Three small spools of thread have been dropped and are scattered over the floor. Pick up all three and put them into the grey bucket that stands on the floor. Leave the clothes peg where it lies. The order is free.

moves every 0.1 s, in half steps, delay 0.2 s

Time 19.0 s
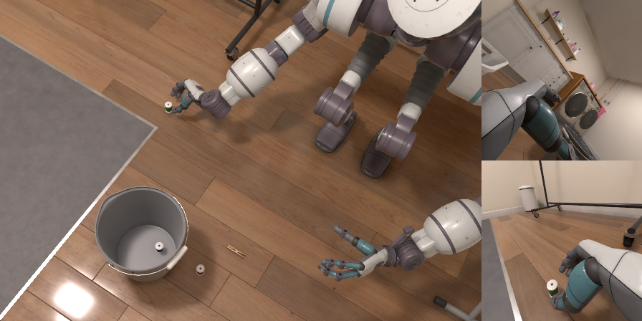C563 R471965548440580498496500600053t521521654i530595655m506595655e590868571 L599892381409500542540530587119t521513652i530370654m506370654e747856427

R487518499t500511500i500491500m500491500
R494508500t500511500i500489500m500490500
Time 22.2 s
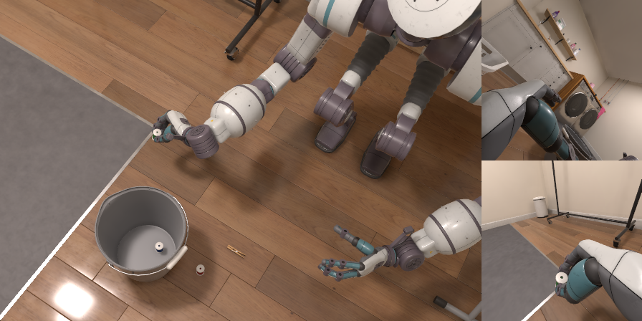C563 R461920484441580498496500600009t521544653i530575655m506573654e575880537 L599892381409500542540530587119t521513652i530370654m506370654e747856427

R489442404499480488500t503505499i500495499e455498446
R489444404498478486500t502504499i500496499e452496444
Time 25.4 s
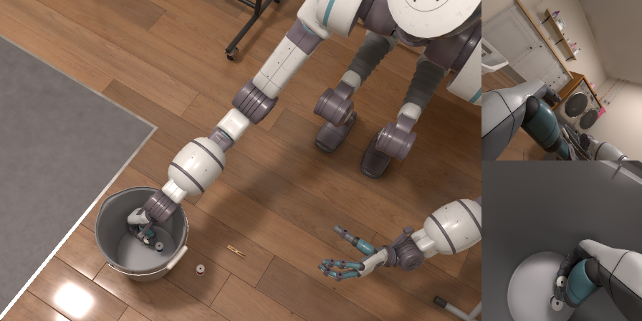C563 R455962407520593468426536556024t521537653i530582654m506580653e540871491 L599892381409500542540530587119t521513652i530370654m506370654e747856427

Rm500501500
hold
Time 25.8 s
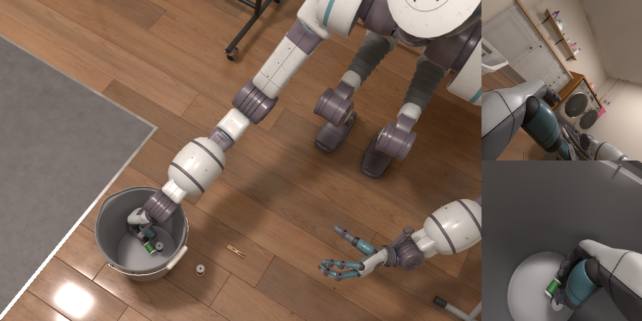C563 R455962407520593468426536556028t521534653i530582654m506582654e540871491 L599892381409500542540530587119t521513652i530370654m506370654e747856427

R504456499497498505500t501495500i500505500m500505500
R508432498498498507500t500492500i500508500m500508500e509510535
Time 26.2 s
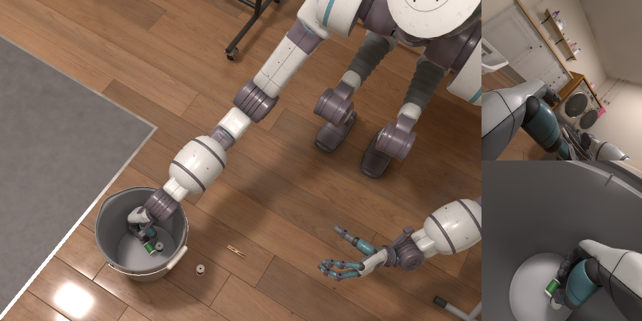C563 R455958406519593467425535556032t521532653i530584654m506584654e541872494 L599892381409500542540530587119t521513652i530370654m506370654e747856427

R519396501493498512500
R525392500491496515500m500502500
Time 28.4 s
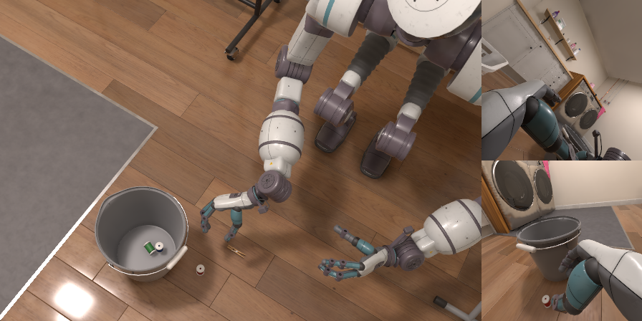C563 R513933403474578443409500541054t521521653i530595654m506595654e574880534 L599892381409500542540530587119t521513652i530370654m506370654e747856427

R476576486500500500500e488504464
R480556487
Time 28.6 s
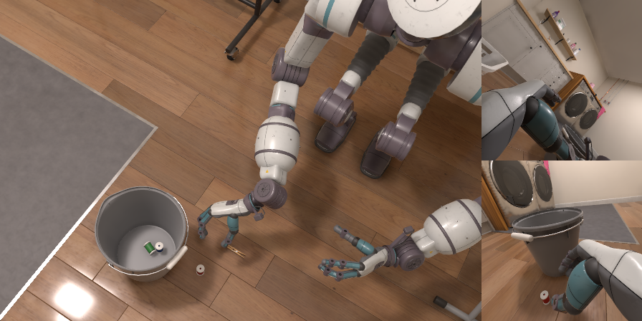C563 R510944401474578443409500541054t521521653i530595654m506595654e571880531 L599892381409500542540530587119t521513652i530370654m506370654e747856427

R488538487
R495520491
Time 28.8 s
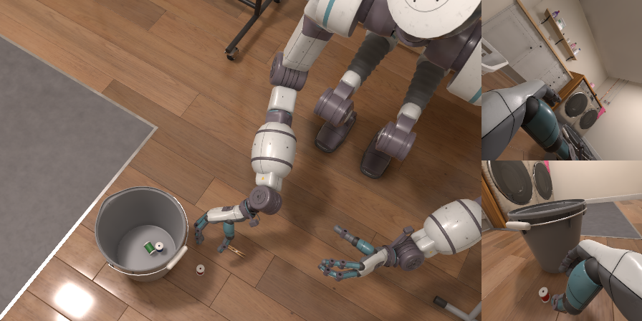C563 R508952400474578443409500541054t521521653i530595654m506595654e570881527 L599892381409500542540530587119t521513652i530370654m506370654e747856427

R499506496
hold
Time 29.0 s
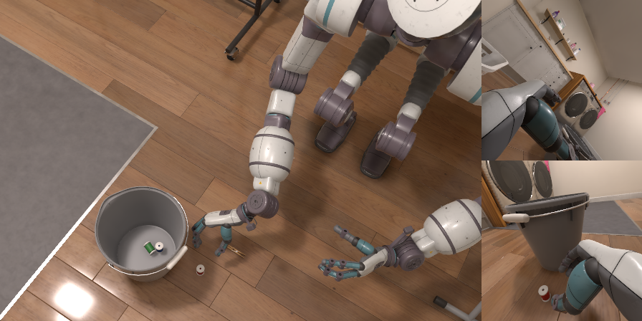C563 R506957399474578443409500541054t521521653i530595654m506595654e569881524 L599892381409500542540530587119t521513652i530370654m506370654e747856427

hold
R498500501
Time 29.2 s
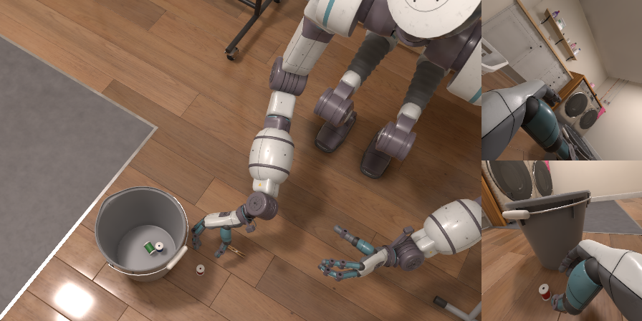C563 R506958398474578443409500541054t521521653i530595654m506595654e570881524 L599892381409500542540530587119t521513652i530370654m506370654e747856427

hold
hold
R499500502
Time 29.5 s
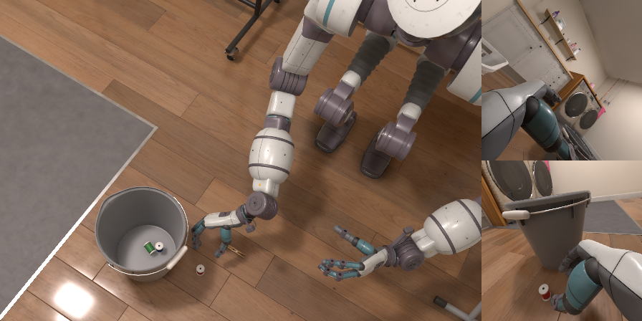C563 R506958398474578443409500541054t521521653i530595654m506595654e570881524 L599892381409500542540530587119t521513652i530370654m506370654e747856427

hold
hold
hold
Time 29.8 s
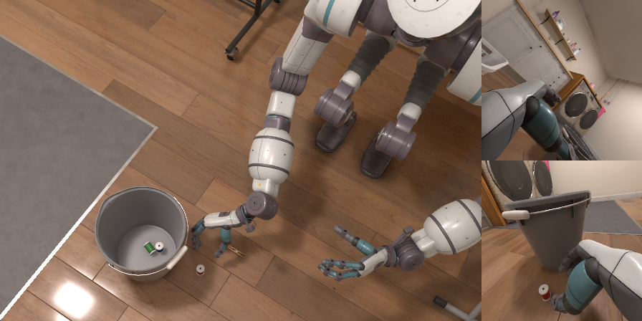C563 R506958398474578443409500541054t521521653i530595654m506595654e569881524 L599892381409500542540530587119t521513652i530370654m506370654e747856427

R493514483
R487528468
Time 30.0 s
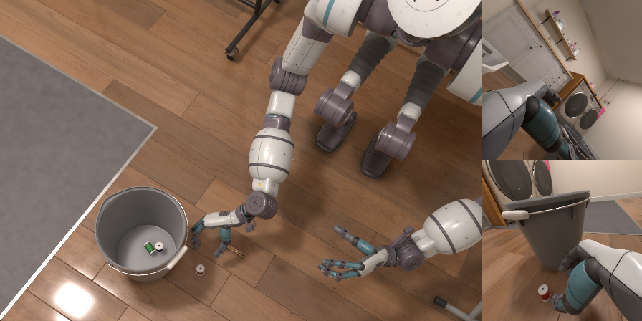C563 R506958398474578443409500541054t521521653i530595654m506595654e569881524 L599892381409500542540530587119t521513652i530370654m506370654e747856427

R484542457
R482550457t500502500i500499500m500499500
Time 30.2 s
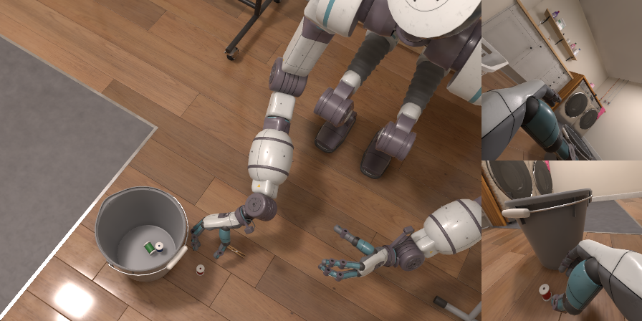C563 R505959396474578443409500541054t521521653i530595654m506595654e569881522 L599892381409500542540530587119t521513652i530370654m506370654e747856427

R485546460t500506500i500496500m500495500e484498440
R486538471t500509500i500492500m500492500e483496453
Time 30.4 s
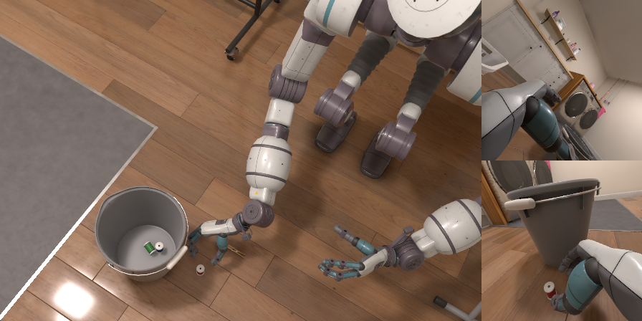C563 R503964392474578443409500541054t521521653i530595654m506595654e569881516 L599892381409500542540530587119t521513652i530370654m506370654e747856427

R491526482t500511500i500490500m500490500e491496467
R494516487t500510500i500489500m500489500
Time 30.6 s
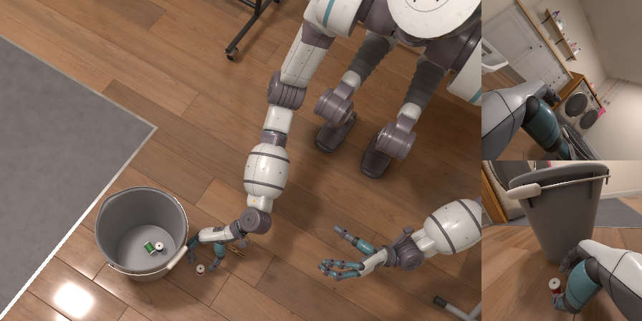C563 R502969388474578443409500542048t521524653i530592654m506592654e567881510 L599892381409500542540530587119t521513652i530370654m506370654e747856427

R498508494t500509500i500489500m500489500
R499504498t500508500i500489500m500489500
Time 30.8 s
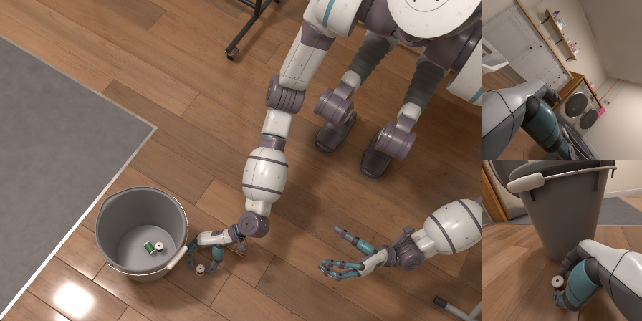C563 R501971386474578443409500541034t521531653i530586654m506586654e566881506 L599892381409500542540530587119t521513652i530370654m506370654e747856427

Rt500509500i500490500m500494500
Rt500508500i500496500m500495500
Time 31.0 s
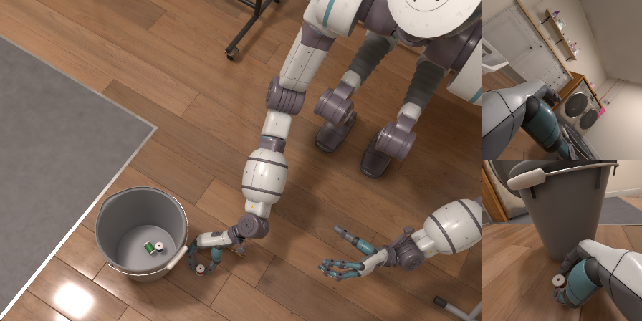C563 R501972386474578443409500542022t522536653i530579654m506579654e566881504 L599892381409500542540530587119t521513652i530370654m506370654e747856427

Rt500498500m500499500
R500500500t500500499i499498499
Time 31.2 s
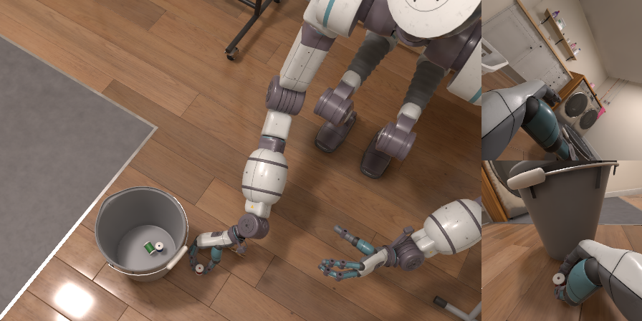C563 R501972386474578443409500542013t522540653i530574655m506574654e566881504 L599892381409500542540530587119t521513652i530370654m506370654e747856427

Rt501503498i499494498m500499499
Rt501508498m500498499
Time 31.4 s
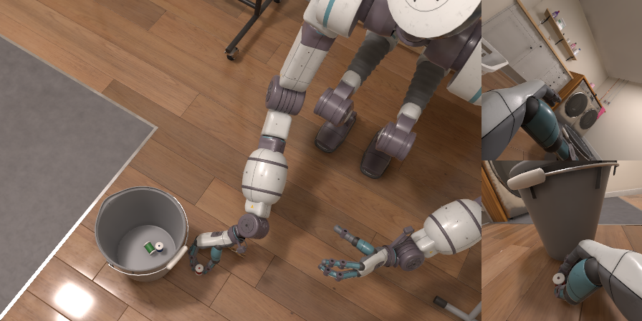C563 R501972386474578443409500542014t521540653i530574655m506573655e566881504 L599892381409500542540530587119t521513652i530370654m506370654e747856427

hold
Ri500495498m500498499
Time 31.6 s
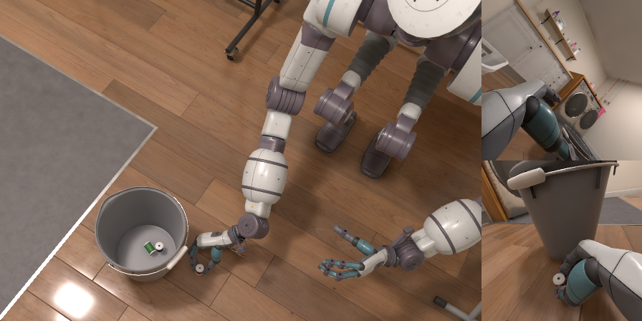C563 R501972386474578443409500542012t521540652i530573654m506573654e566881504 L599892381409500542540530587119t521513652i530370654m506370654e747856427

Rt501507498i500494498
hold
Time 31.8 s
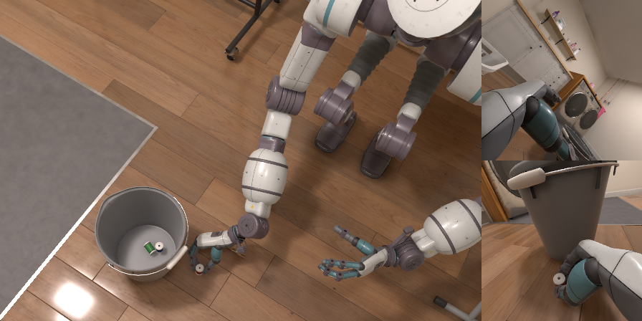C563 R501972386474578443409500542011t521541652i530573654m506572654e566881504 L599892381409500542540530587119t521513652i530370654m506370654e747856427

Rm500499500
hold
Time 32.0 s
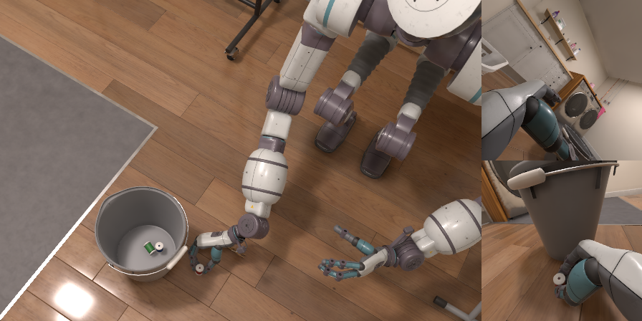C563 R501972386474578443409500542011t521541652i530573654m506571653e566881504 L599892381409500542540530587119t521513652i530370654m506370654e747856427

hold
hold
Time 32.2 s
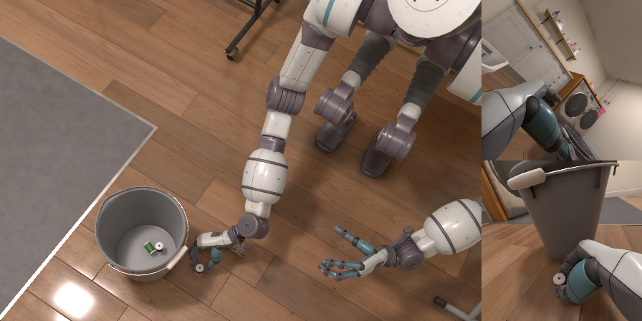C563 R501972386474578443409500542010t521541652i530573654m506571653e566881504 L599892381409500542540530587119t521513652i530370654m506370654e747856427

hold
R502500499
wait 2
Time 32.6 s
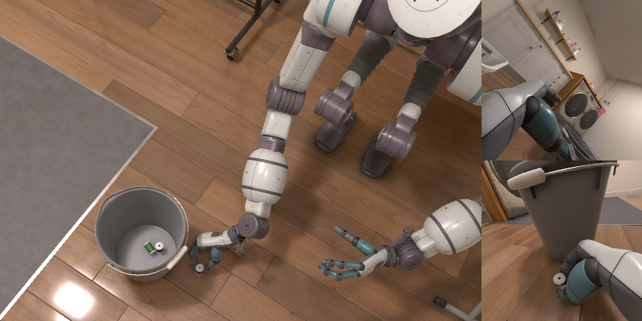C563 R501972386474578443409500542010t521541652i530573654m506571653e566881504 L599892381409500542540530587119t521513652i530370654m506370654e747856427

hold
R506480500
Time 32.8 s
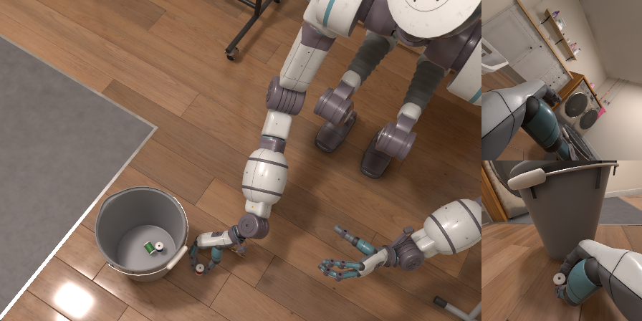C563 R501972386474578443409500542010t521541652i530573654m506571653e566881504 L599892381409500542540530587119t521513652i530370654m506370654e747856427

R513458503
R522436505
R529424507e512504544
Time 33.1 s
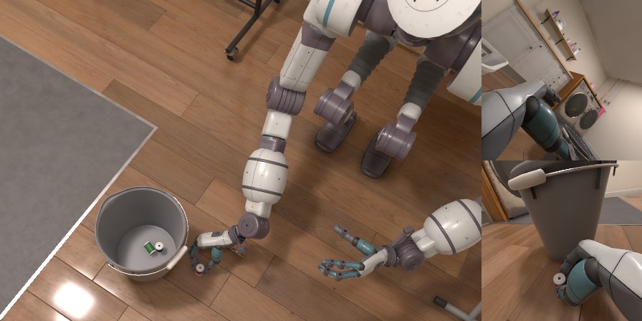C563 R501971386474578443409500541010t521541652i530573654m506571653e567881505 L599892381409500542540530587119t521513652i530370654m506370654e747856427

R529406507e489498551
R527398509e470494551
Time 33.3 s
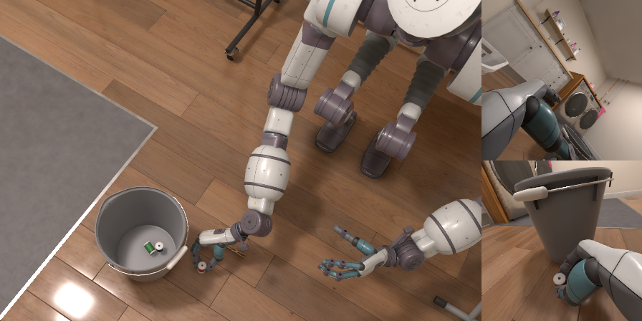C563 R503965386474578443409500541010t521541652i530573654m506571653e568881509 L599892381409500542540530587119t521513652i530370654m506370654e747856427

R522392511e475494546
R518390514e496498540
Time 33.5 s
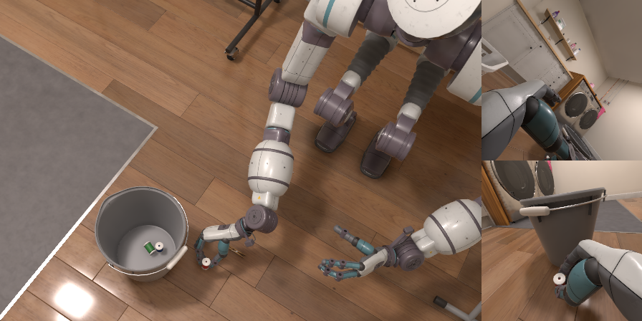C563 R506958387474578443409500542010t521541652i530573654m506571653e568882514 L599892381409500542540530587119t521513652i530370654m506370654e747856427

R506388515e513500532
R496388516e507498527
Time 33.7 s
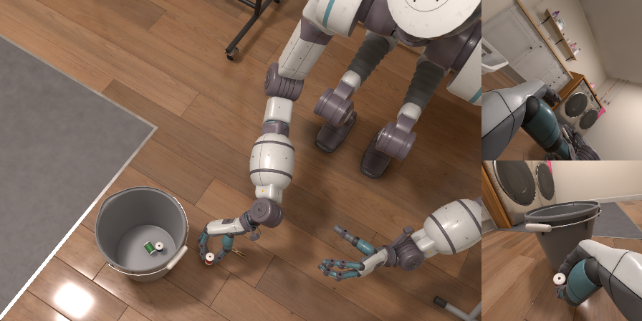C563 R509944388474578443409500541010t521541652i530573654m506571653e565881519 L599892381409500542540530587119t521513652i530370654m506370654e747857427

R486390516e491496521
R474392519e478494518
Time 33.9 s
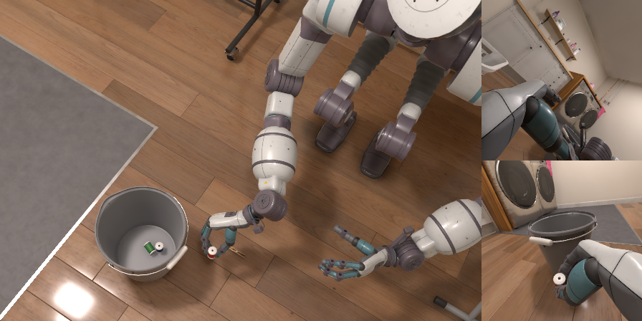C563 R510932390474578443409500541010t521541652i530573654m506571653e566881522 L599892381409500542540530587119t521513652i530370654m506370654e747857427

R462398520501500498500e469492515
R446404523503500495500e460490506
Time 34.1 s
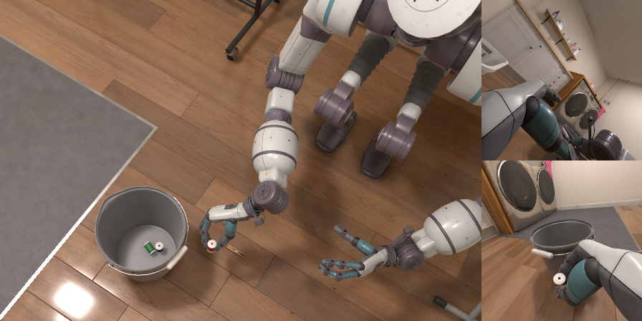C563 R509921392474578443409500541010t521541652i530573654m506571653e566880524 L599892381409500542540530587119t521513652i530370654m506370654e747856427

R428418523504502491500e448488499
R412438526507504488500e443486495
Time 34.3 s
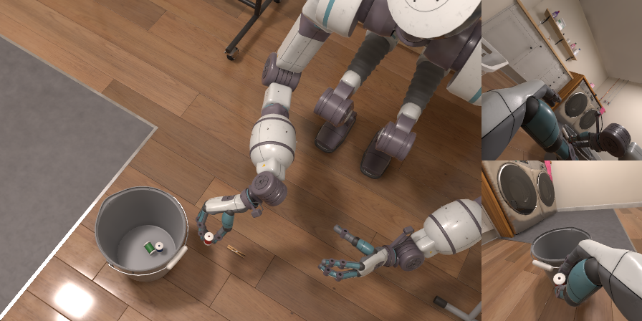C563 R506910394475578443409501541010t521541652i530573654m506571653e563880526 L599892381409500542540530587119t521513652i530370654m506370654e747856427

R399470525509504485500e439482489
R395504524510504483500e441482489
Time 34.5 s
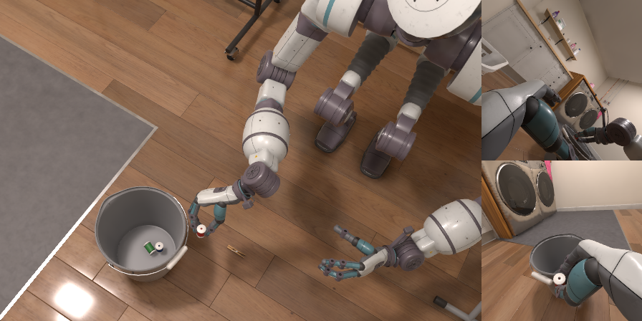C563 R499901396477580444409503542010t521541652i530573654m506571653e558878526 L599892381409500542540530587119t521513652i530370654m506370654e747856427

R398536521509504481500e448484485
R408560518511504478500e457486480
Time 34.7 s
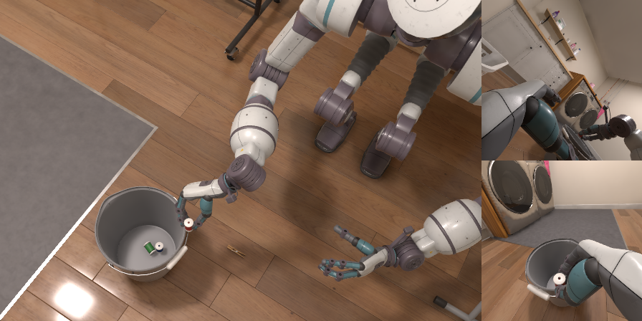C563 R489897399481583447410506543010t521541652i530573654m506571653e552877525 L599892381409500542540530587119t521513652i530370654m506370654e747856427

R419576515511504478500e466488474
R431588512513506478500e471490468
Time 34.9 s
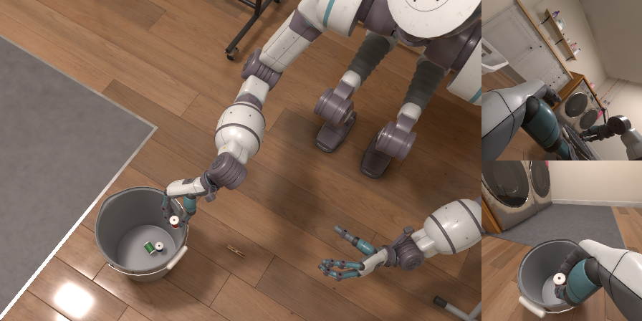C563 R478901402486585450411511544010t521541652i530573654m506571653e546875524 L599892381409500542540530587119t521513652i530370654m506370654e747856427

R442596507513506478500e475492461
R450602505511504478500e478492458
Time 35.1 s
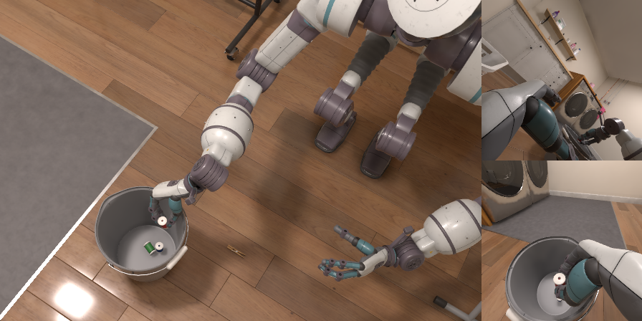C563 R470908403492588453413517546010t521541652i530573654m506571653e542874522 L599892381409500542540530587119t521513652i530370654m506370654e747856427

R458604505511504480500e482492455
R464606505511504480500e483492451
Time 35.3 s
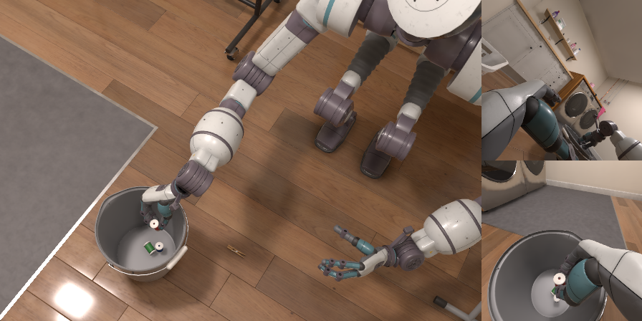C563 R464919404499590457415522549010t521541652i530573654m506571653e539873517 L599892381409500542540530587119t521513652i530370654m506370654e747856427

R472610503510504483500e484492446
R478608502510504483500e485490444
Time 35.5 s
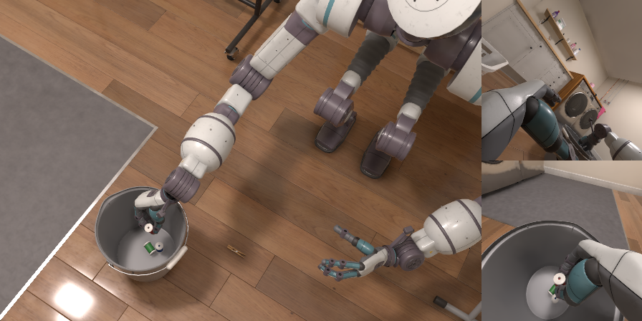C563 R459929405506592461418527550010t521541652i530573654m506571653e537872513 L599892381409500542540530587119t521513652i530370654m506370654e747856427

R484596500507504488500e488490447
R488582501506504490500
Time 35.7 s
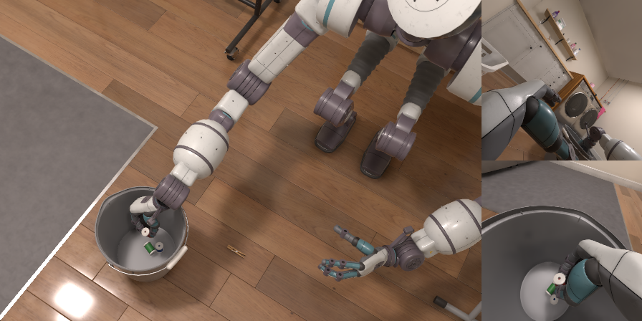C563 R457941406512592464421531553010t521541652i530573654m506571653e535871507 L599892381409500542540530587119t521513652i530370654m506370654e747856427

R492564502505502495500
R496544499t501505499i500495499
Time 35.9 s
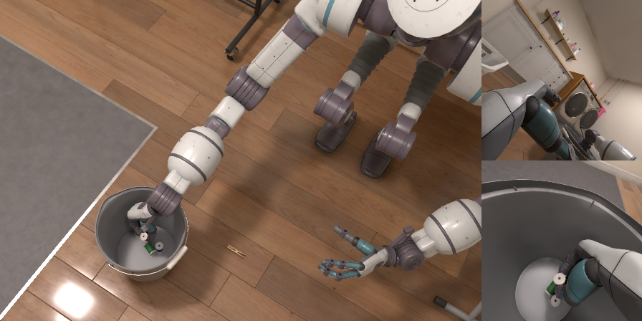C563 R455951406517593466423534554010t521541652i530573654m506571653e534870501 L599892381409500542540530587119t521513652i530370654m506370654e747856427

R498526501502500499500t500502500i500498500
R498512501t500499500i500501500m500501500
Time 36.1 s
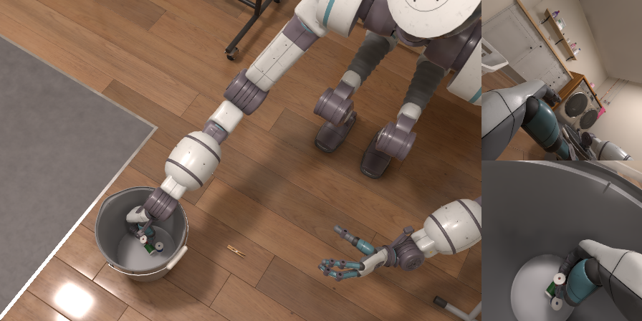C563 R454959406519593468425535556010t521541652i530573654m506571653e533869497 L599892381409500542540530587119t521513652i530370654m506370654e747856427

hold
Rm500502500
